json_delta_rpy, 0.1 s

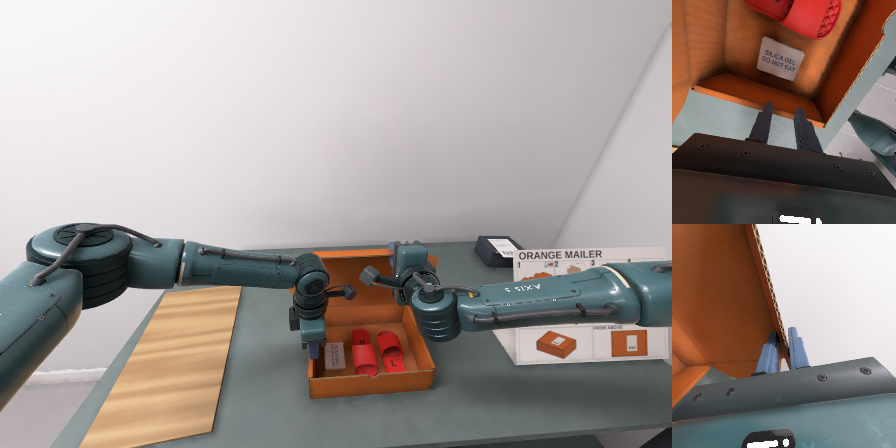R 572 -116 279, 98 10 -19, 19 1 98, 14. L 468 60 93, 1 2 -100, -98 -18 -1, 30. Base. Head 1 30. Camera 118 2 606, 87 2 -49, 2 -100 0

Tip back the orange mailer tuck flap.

{"right": {"position": {"x": -0.8, "y": 0.1, "z": -4.7}, "rotation": {"roll": 0.6, "pitch": -7.1, "yaw": -0.1}, "grip": 0.11}}
